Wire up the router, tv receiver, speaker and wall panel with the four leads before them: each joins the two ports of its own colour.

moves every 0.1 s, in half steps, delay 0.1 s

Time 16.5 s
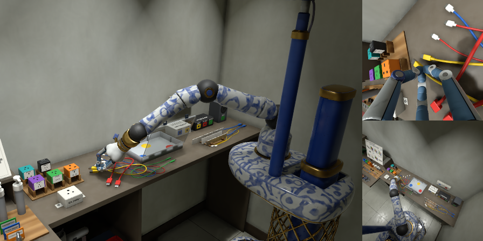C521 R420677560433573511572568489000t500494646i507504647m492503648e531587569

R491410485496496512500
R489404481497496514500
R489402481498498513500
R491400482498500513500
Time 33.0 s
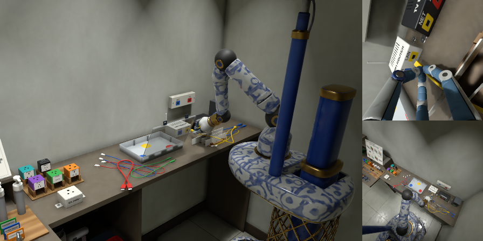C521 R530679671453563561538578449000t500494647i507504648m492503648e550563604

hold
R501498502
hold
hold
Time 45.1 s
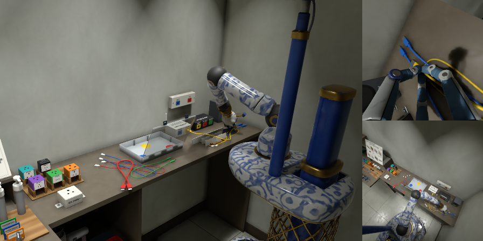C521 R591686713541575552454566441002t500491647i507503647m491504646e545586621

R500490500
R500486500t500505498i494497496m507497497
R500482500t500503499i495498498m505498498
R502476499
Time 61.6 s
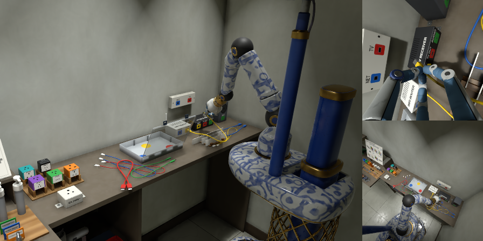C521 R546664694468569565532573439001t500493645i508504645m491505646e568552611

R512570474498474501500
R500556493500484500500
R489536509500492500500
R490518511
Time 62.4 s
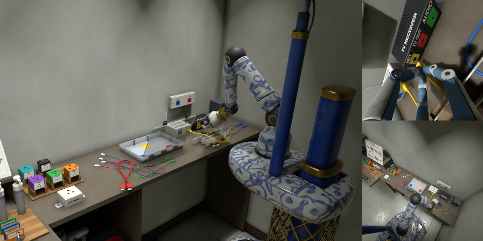C521 R545678691457569558541573445001t500494645i508504645m491505646e564561620

R497502502
R493508509499500503500
R492512510
R491508508
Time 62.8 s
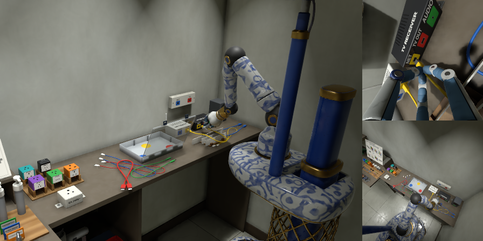C521 R544680692456568558540573445001t500494645i508504645m491505646e563563622

R490502503
R491500501500502500500
R492500502
R494500501
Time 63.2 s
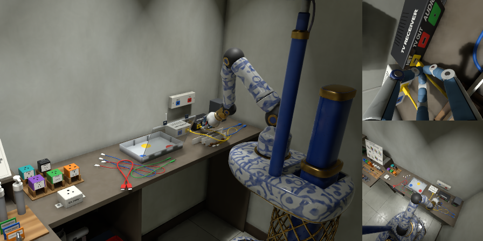C521 R542680693456568558540573444001t500494645i508504645m491505646e562564621

R498504504505494504500
R505508509512482512500e510526536
R508508509514480512500e514530543
R506504506508490509500
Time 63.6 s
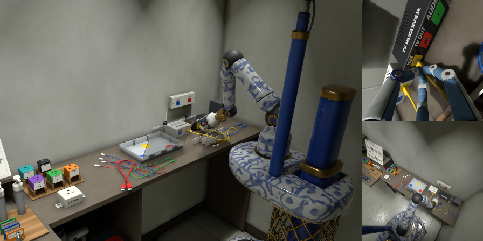C521 R542682694448563558540578452001t500494645i508504645m491505646e563568627

hold
hold
Rm506497497
hold
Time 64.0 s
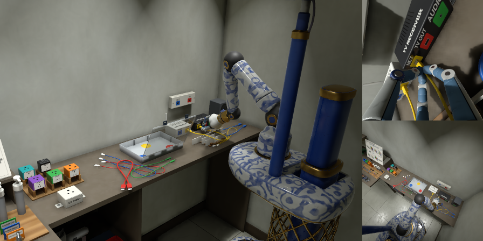C521 R543682694445560558539580454001t500494645i508504645m491505646e564569628

R498498501503500501500
R498498501504500502500
R498500504504500502500
R496500505504500502500
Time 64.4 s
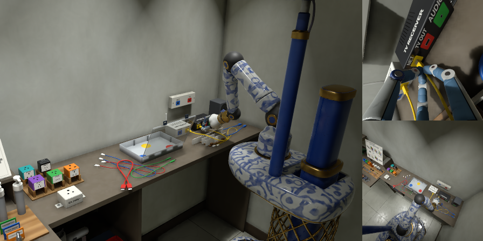C521 R542681694445559559538581455001t500494645i508505646m491505646e563569628

R492498510i494497497
R488498512501500502500
R486498511
R485498514
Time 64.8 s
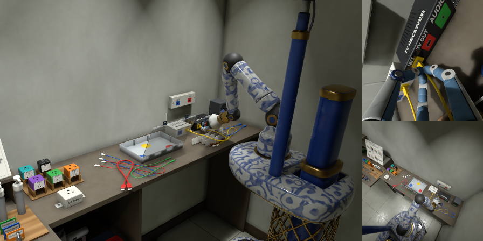C521 R542681695444558560538582456001t500495645i508506646m491506646e563570629

R484498516
R485498518
R485498518
R485498518
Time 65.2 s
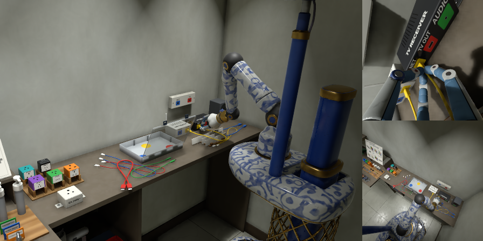C521 R541681696444558559538581456003t500495644i509507646m490508646e563570629

R482498517
R480498517
R480498514
hold
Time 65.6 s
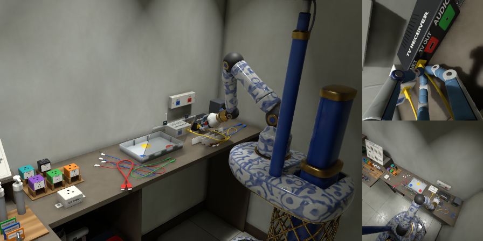C521 R540681697445559559538581456006t500496644i510509646m489510647e563570628

hold
hold
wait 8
R491502505
R501506497
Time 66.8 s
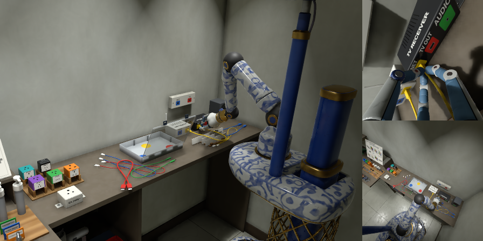C521 R540681697445558559538581456005t500496644i510509646m489509647e563570628

R505506492
R507502491
R508500493t500497501i496498498m503498498
R508500493t500492502i502502500m497501500
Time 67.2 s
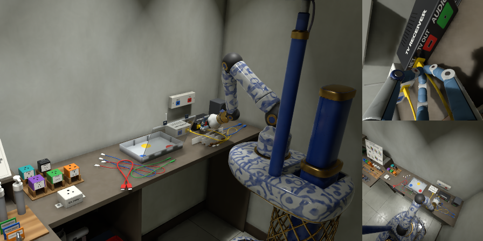C521 R541682695444557560537582457001t500494645i509504646m491505646e562570629

R508500493t500489502i506504501m494504501
R506498494i506505501m494505501
R506494494i505504501m495504501
R507492491t500498500
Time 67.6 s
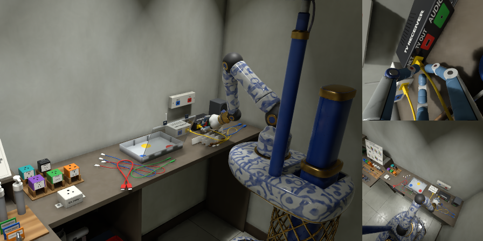C521 R543681694444557560537582457017t500484647i514508647m486508646e563570628

R512486486m499500500
R516482484
R510488489
R503496498
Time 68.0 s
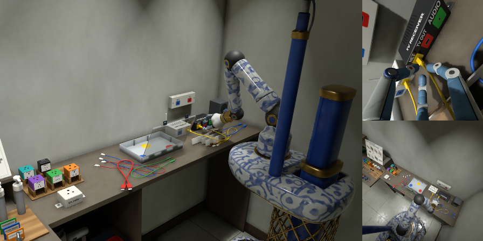C521 R545678691444557560537582457019t500483647i515509647m485509647e564567627

hold
hold
R517476520500510496500
R536456541499520491500
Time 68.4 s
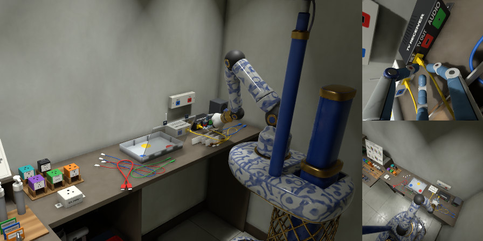C521 R547676693446558561537582456019t500483647i515509647m485509647e565565626

R550464552497528488500
R557482557497532488500
R561492555497534488500
R563494551498536489500
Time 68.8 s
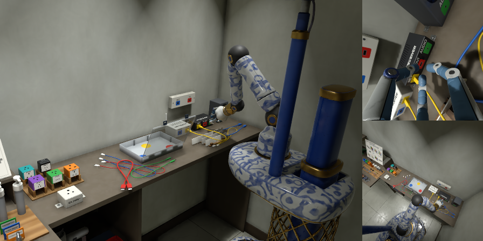C521 R560671705467563570533577446019t500483647i515509647m485509647e567561623

R563494546499536491500
R561494543499536491500
R559494539498538492500
R558494535497538495500
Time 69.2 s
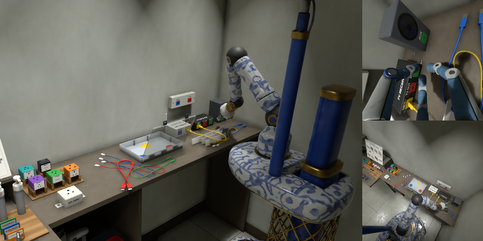C521 R574670715491566575522575437019t500483647i515509647m485509647e565562622

R554494528498538497500
R552494525498536497500
R547494521497536499500
R544494518497538502500
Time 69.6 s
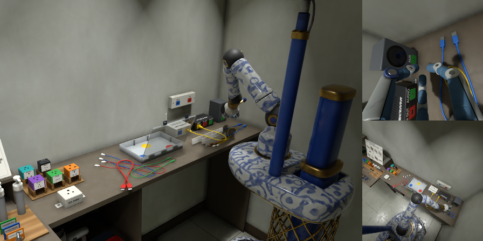C521 R586669721512567573505573432019t500483647i515509647m485509647e561566623

R539496514497538502500
R532496511498536504500
R526498508497536507500
R521502504496536509500
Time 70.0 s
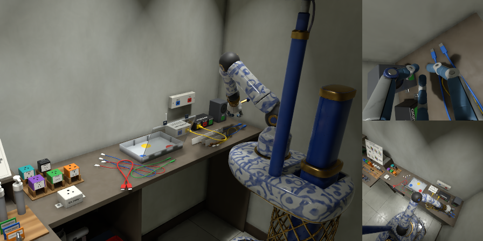C521 R594668723529570565482571432019t500483647i515509647m485509647e557570623

R510510501496534509500
R504520500496532512500
R497538499497524511500
R497550499498518508500e484542516
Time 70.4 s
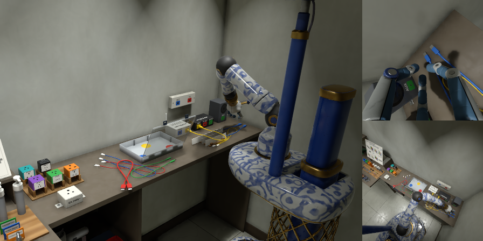C521 R596673723537574556461567437019t500483647i515509647m485509647e554576625

R497536499499510505500e488530512
hold
hold
hold
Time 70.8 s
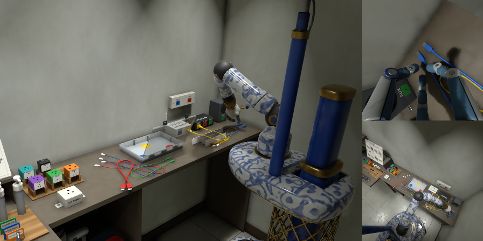C521 R595678722538575554457566438019t500483647i515509647m485509647e553580627

R511510514500502500500
R521520527
R518526526499502498500
R513526518
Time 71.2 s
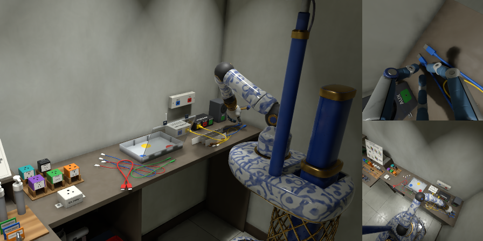C521 R599681727539575553456566439019t500483647i515509647m485509647e555584631

R508522509
R506518506
R501518502
R500518500t500503500i497498500m502499500
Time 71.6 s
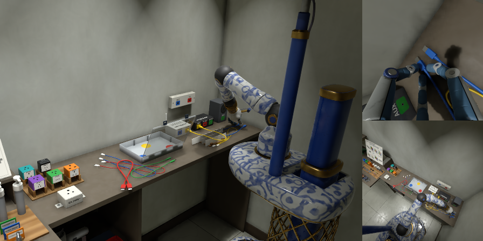C521 R600686728539575553456566439018t500483647i515508646m485508646e555588634

R500512500t500505500i496498500m504498500
R501510502t500505500i496500501
R501510502t500505500i496501501m504501501
R502510499i496501501m503502501
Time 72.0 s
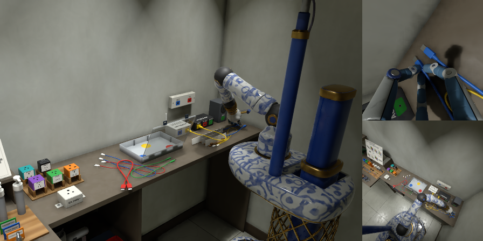C521 R600687728539575553456566439008t500487647i511503645m489503645e555589634

Rt500500499i501504501m503502501
Rt500500499m504501501
hold
Rm504502501
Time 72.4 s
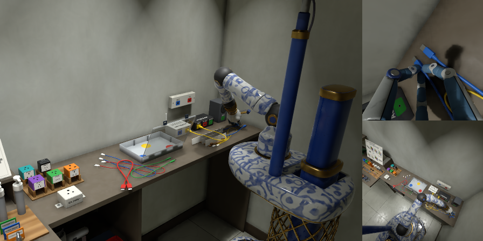C521 R599687728539575553456566439006t500486647i511502645m492501645e555589634

R503502501m504501501
R503498501m504501501
R503492501m505500501
R502486499m505499500
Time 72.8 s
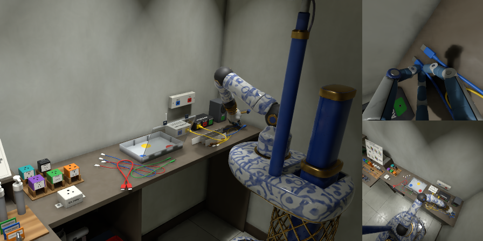C521 R600687728539575553456566439005t500487647i512504646m495502647e555588634

R502480499t500501500i498502500m503499499
R500476500t500505498i493498497m506497495
R500472500t500502500i497500500m504498499
R500472500t500505500i495498500
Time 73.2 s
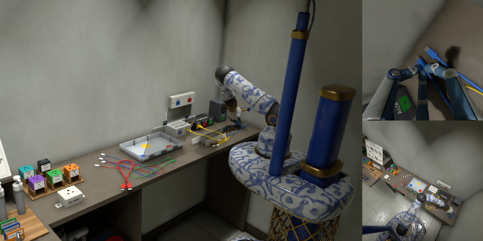C521 R600682728539575553456566439002t500489646i511505646m496502647e556585633

R500484500i500501500
R500494500t500506500
Rt500507499
Rt500507499
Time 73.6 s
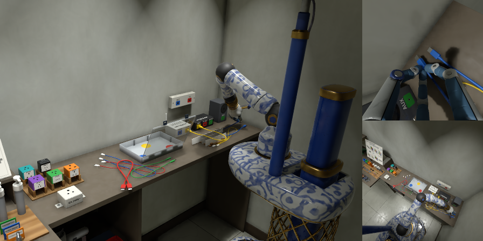C521 R600679728539575553456566439002t500491648i512507647m497503649e556583632

Rt500508499
Rt500505497i496498498m506494496
Rt500509495i491495496m511491493
Rt500510494i490494495m512490491
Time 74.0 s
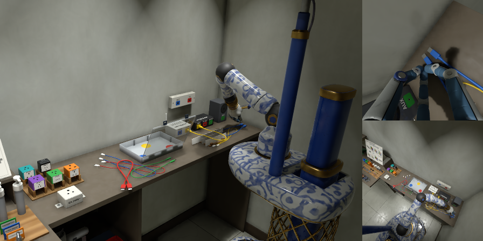C521 R600679728539575553456566439000t500494648i510506646m497505649e556583632

hold
R487486501501496502500t500509495m510491492
R465460504501488502500t500505497i497499499m503495495
R447440501501480502500t500504497
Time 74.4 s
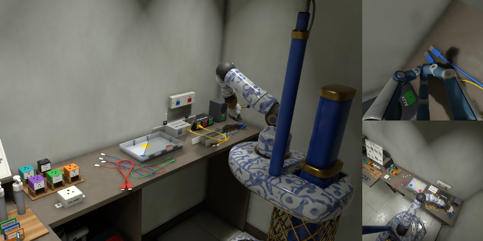C521 R596675729536575555459566437000t500494647i509504645m497505648e557580630

R437432496501476502500m504495496
R433430489502474503500m504495496
R430430484502472503500
R427434476502470503500
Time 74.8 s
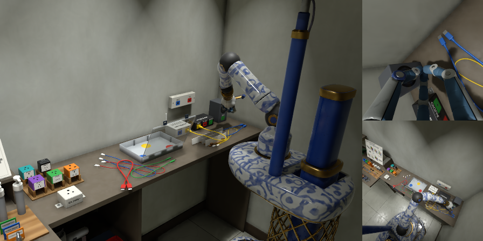C521 R581660727523575562470566431000t500494647i509504645m496506647e560566622

R425438468502468503500t500504498m504496497
R428446462502468503500
R427454455502468503500
R425464449502468503500t500503498
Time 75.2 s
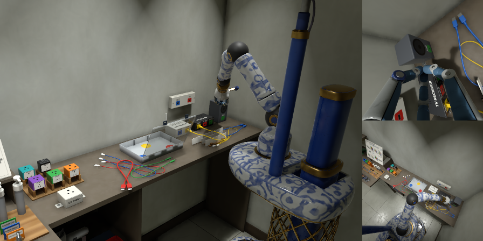C521 R564648719506574567486567427000t500494647i509504645m496506647e566553611

R424474443504468502500
R425484438504470502500
R425494433503470501500
R428504431503470501500
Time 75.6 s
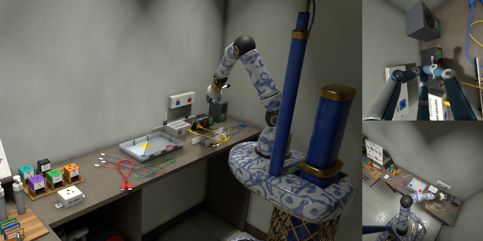C521 R546644705489572568503569428000t500494647i509504645m496506647e569547601

R430512430502472503500
R434520428502470503500
R438528428503468501500
R442534430504466500500e501500495
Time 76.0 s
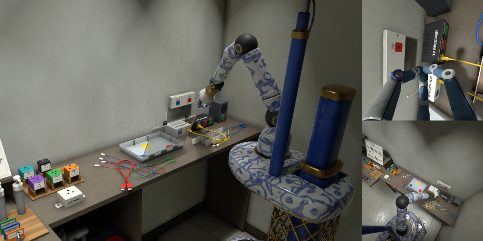C521 R531648689472570565519571432000t500494647i509504645m496506647e569545595

R448540433503466501500e501502506
R459544436503464501500e497506514
R467548438503464501500e491510520
R479556438503466501500
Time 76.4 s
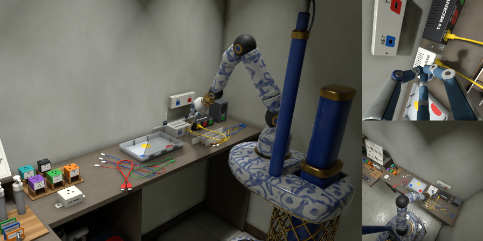C521 R521658674456569558536573441000t500494647i509504645m496506647e567547597

R491564435501466502500
R499568440500472500500
R505568453500482500500m504496497
R497560476500490500500
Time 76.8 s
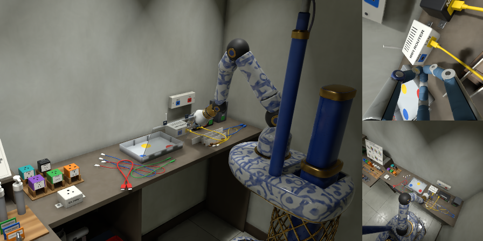C521 R519672661445568549547573450000t500494647i509504645m496506647e559554601

R485542502
R481522516498498501500
hold
Rt500503498
